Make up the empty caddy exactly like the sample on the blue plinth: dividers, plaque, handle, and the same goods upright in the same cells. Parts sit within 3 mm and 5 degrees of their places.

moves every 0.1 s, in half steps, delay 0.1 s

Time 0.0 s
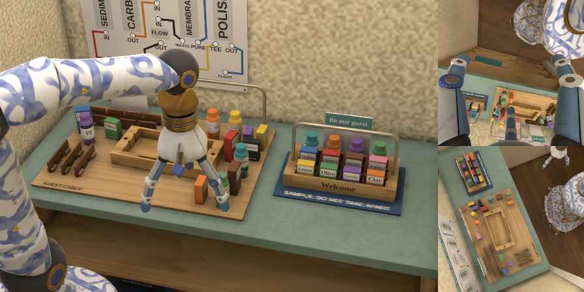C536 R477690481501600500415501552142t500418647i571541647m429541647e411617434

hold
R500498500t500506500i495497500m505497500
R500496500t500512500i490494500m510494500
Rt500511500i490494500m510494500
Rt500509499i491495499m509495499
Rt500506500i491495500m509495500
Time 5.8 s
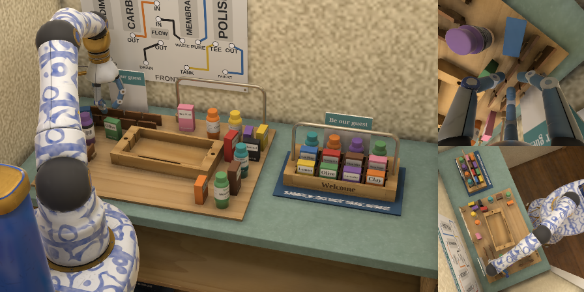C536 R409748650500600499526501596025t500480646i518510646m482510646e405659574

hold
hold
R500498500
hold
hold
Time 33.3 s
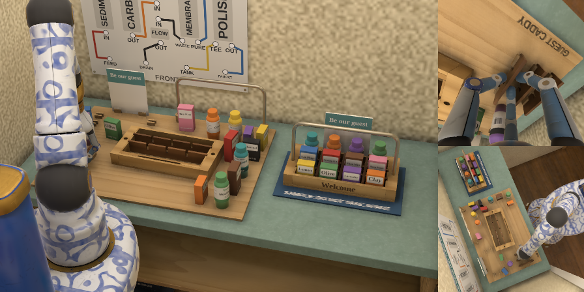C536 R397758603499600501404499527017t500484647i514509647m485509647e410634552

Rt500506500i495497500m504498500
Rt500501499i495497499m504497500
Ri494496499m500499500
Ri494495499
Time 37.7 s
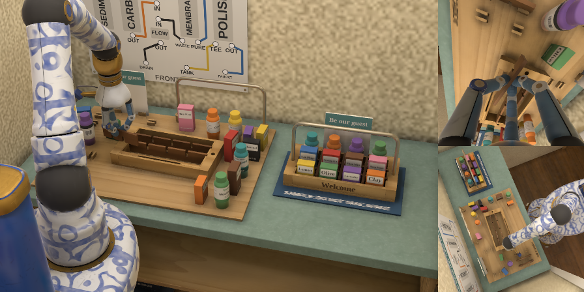C536 R423742611499600501550500587001t500489646i505505645m494505644e410631548

R518496506500534500500
R517496505500536500500
R518498506500536500500
R518498506500534500500
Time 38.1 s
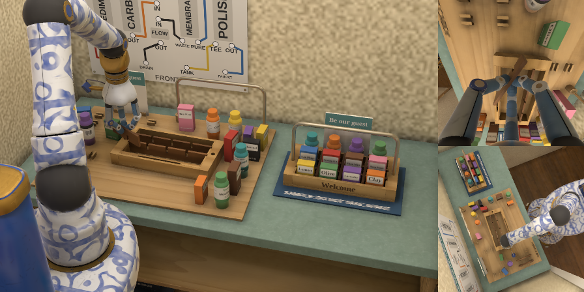C536 R427742613499600501572500570001t500489646i505505645m494505644e410632549

R519498505502534499500
R518498503502536499500e491506508
R517496505500536500500
R516496507500534500500
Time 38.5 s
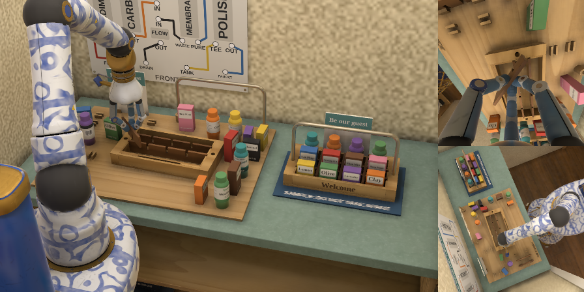C536 R431742614499600501588500547001t500489646i505505645m494505644e409633550

R521498506500536500500
R519498505500536500500
R517498505500536500500
R517498505500534500500
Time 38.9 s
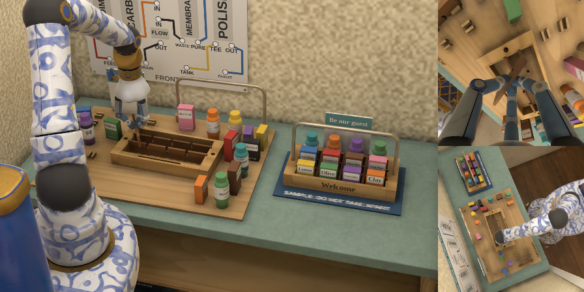C536 R435741615499600501598501521001t500489646i505505645m494505644e408634552

R518500506500534500500
R518502506500536500500
R519504505500536500500
R519506505500536500500
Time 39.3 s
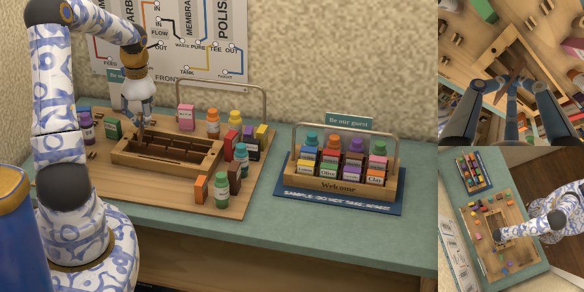C536 R439741616499600501600501494001t500489646i505505645m494505644e408636554

R517510505499534498500
R511518504502524499500
R507522502502512499500
R504514499500506500500
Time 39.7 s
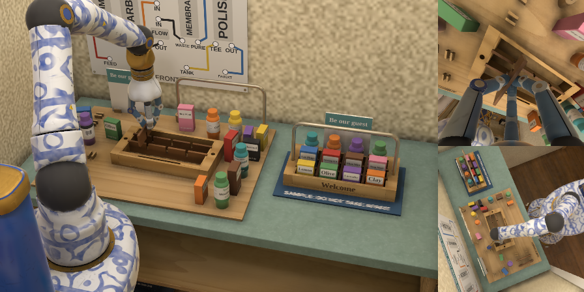C536 R442744618499600501596501470001t500489646i505505645m494505644e408639557

hold
hold
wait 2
R500502500
R497506500500500503500
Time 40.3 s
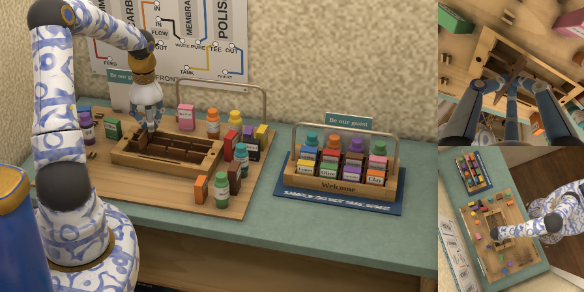C536 R443746618499600501595501468001t500489646i505505645m494505644e408639558

R497508500
R499508498501500502500
R499508498
hold
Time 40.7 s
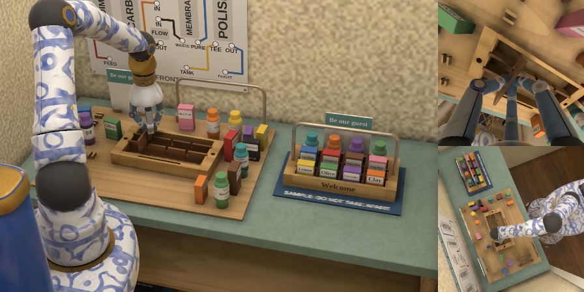C536 R442747617498600501595502468001t500489646i505505645m494505644e408640559

R499502498
R497502497
R499502496
R500502497
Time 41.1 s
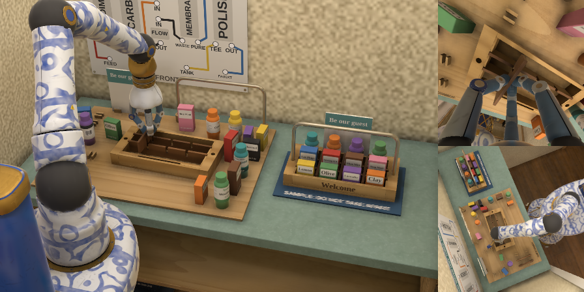C536 R442748617498600502595503468001t500489646i505505645m494505644e408640559

R500504500
R501506502
R503506503
R500506503
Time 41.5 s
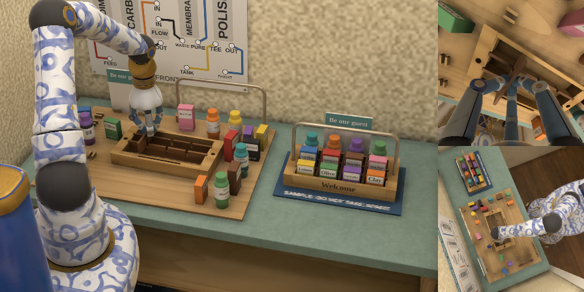C536 R442749617498600502595503468001t500489646i505505645m494505644e408640559

R498510501
R499510498
R500510497
R502510499
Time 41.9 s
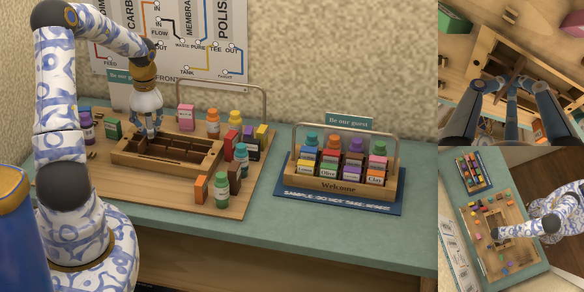C536 R442751617498600502595503468001t500489646i505505645m494505644e409641560

R500508500
R502504499
R503500497
R504502499
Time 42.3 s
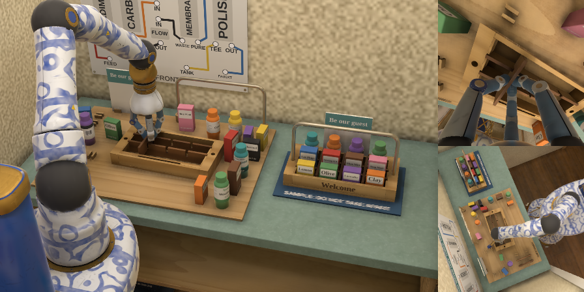C536 R442753617498600502595503468001t500489646i505505645m494505644e409642561

R504502499
hold
R503500497
hold
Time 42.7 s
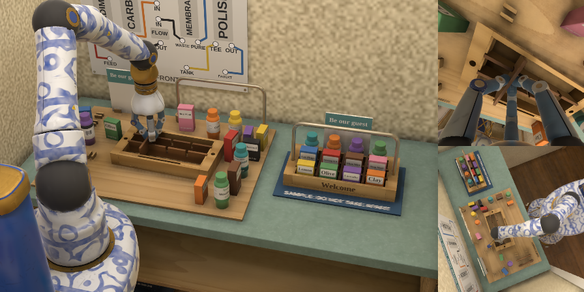C536 R443753617498600502595503468001t500489646i505505645m494505644e409642561

R502500499
R500502500
R498502501
hold
R497500500
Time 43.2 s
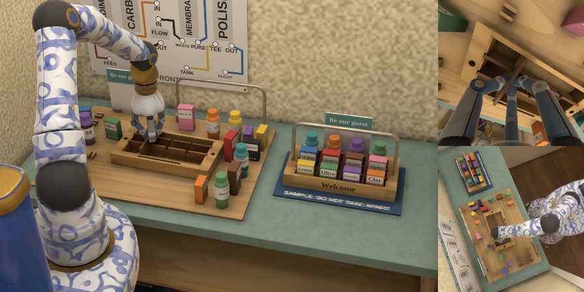C536 R443753617498600502595503468001t500489646i505505645m494505644e409642561

hold
hold
Rt500521487i478485481m521486483
Rt500510495i489493493m510493494
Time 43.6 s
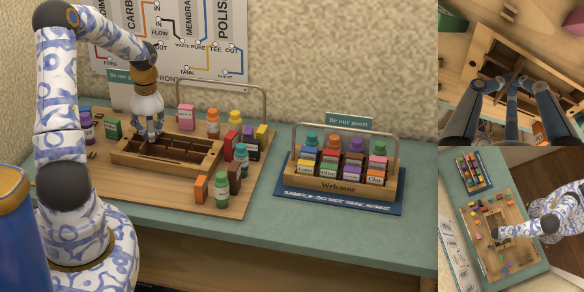C536 R443753617498600502595503468001t500489646i505505645m494505644e409642561

Rt500499500i500500501m500500501
Rt500499500i501500500m499500500
Rt500499499i501500499m499501499
Rt500499499i501501499m499501499
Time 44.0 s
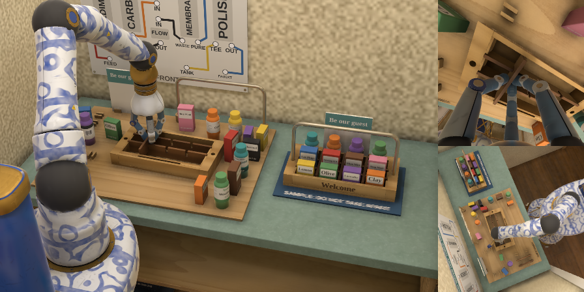C536 R443753617498600502595503468005t500487647i506507646m493507645e409642561

Rt500497499i503501499m497501499
Rt500493500i508503500m494502501
Rt500495501i509503501m493502502
Rm494502502
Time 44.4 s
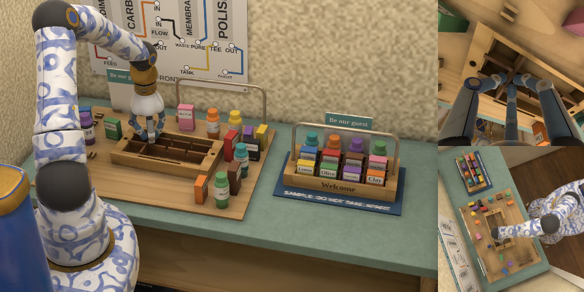C536 R443753617498600502595503468015t500482646i511508645m489508645e409642561

Ri506501501m495502501
Ri506501502m494502502
Ri506501502m494502502
Ri506501503m493502503
Ri507502503
Rm492502503
R500490500i508502503
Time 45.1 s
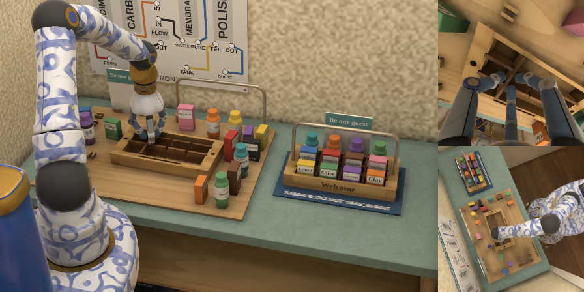C536 R443753617498600502595503468019t500480647i514509646m486509645e409642561

R500470500498498501500m491503503
R487460497500478500500i502501500m499501500
R471464495502452499500i497500499m503499499
R458474493500434500500i496499499m504499499
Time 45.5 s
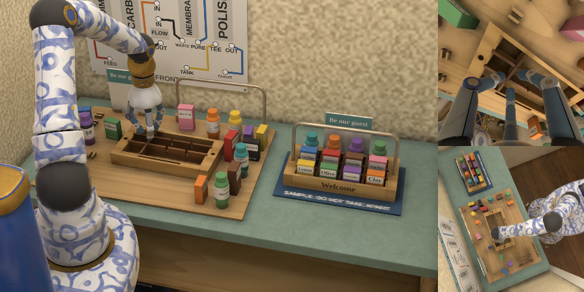C536 R441747617498600502598502480028t500480647i520511648m479511648e409639558

R454488491500426500500i497499499
R457498491502424499500
R456500490500424500500
R454500491500424500500
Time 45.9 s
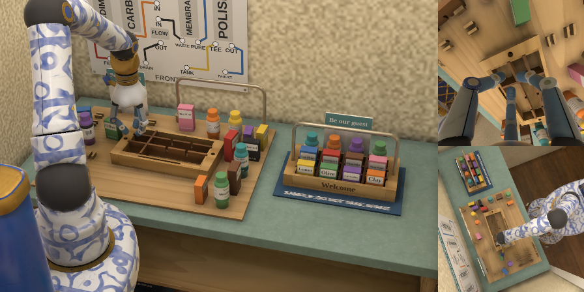C536 R431744615498600502593501536024t500480647i517510647m482510647e409635553

R454502491500426500500
R454502491500424500500
R454500491500424500500e494494489
R454500491500424500500
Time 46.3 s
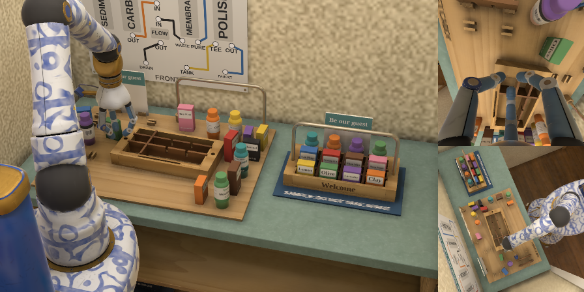C536 R421745613499600501558500582024t500480647i517510647m483510647e409632550

R454502491500424500500
R456502490500424500500
R454500491500424500500
R454500491500424500500
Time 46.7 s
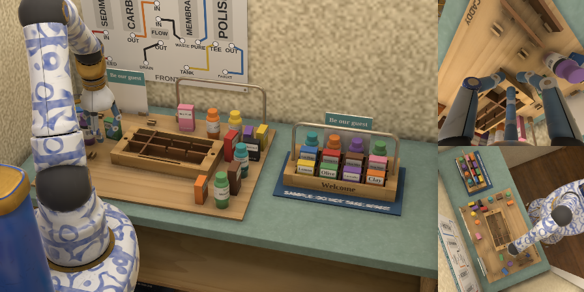C536 R410745610499600501502499600024t500480647i517510647m483510647e408631548

R454502491500424500500
R454502491501424502500
R454502491500424500500
R454502491500424500500
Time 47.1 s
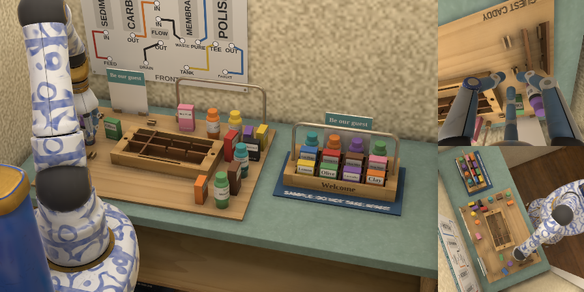C536 R400745608499600501446498584024t500480647i517510647m483510647e408630547

R457504491500428500500
R460508491500432500500
R462512492500438500500
R472516494500456500500
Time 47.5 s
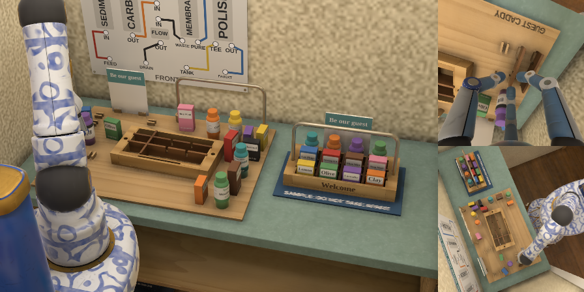C536 R390747607500600501410499543024t500480647i517510647m483510647e408631547

R485520497498474501500
R493516498498486501500
hold
hold
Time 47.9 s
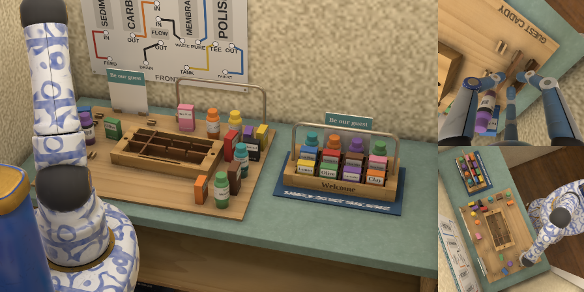C536 R387750606499600500403499526024t500480647i517510647m483510647e407632550

hold
hold
R500508500502502499500
R499520498
R499528498500502500500
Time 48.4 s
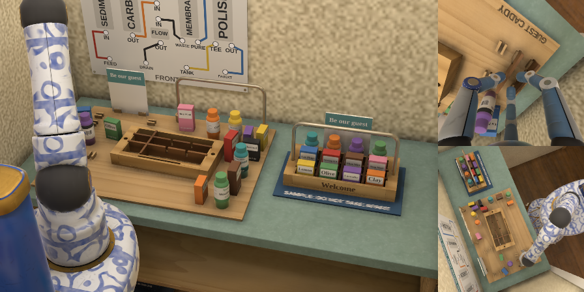C536 R387751606500600501404499526024t500480647i517510647m483510647e407633550

R500530500500502500500
R500524500
R500516500
R502508499
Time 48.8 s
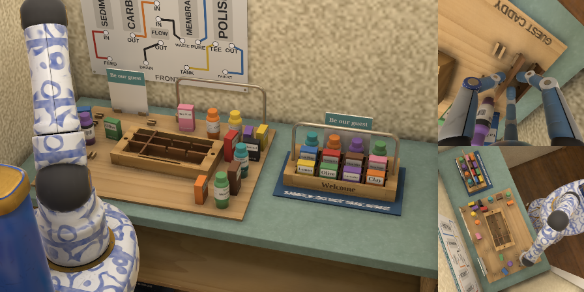C536 R387757606500600501404500527024t500480647i517510647m483510647e406635553

hold
hold
hold
Rt500506500i496498500m505497500
hold
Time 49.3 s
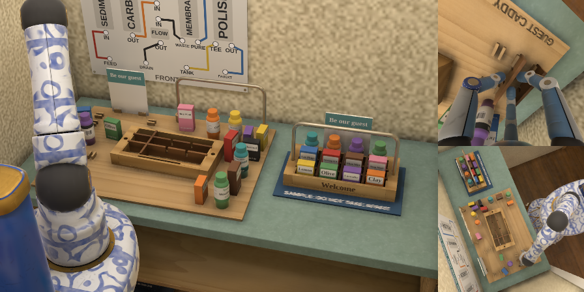C536 R387758606500600501404500527023t500481647i517510647m483510647e406636554

Rt500506500i496498500m505497500
Rt500506500i495497500m505497500
Rt500506500m505497500
Rt500501499i495497500m501499499
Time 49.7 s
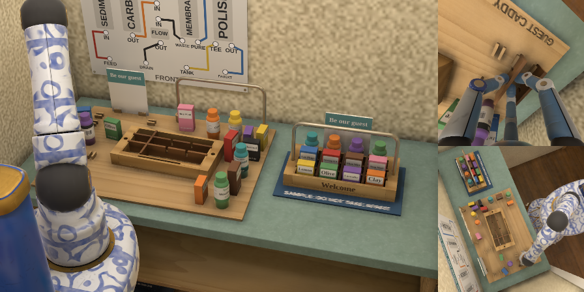C536 R387758606500600501404500527010t500488648i512507647m488507648e406636554

Ri495496500
Ri494496499
Rt500508497i494496496m507495497
Rt500518491i485490488m518489489
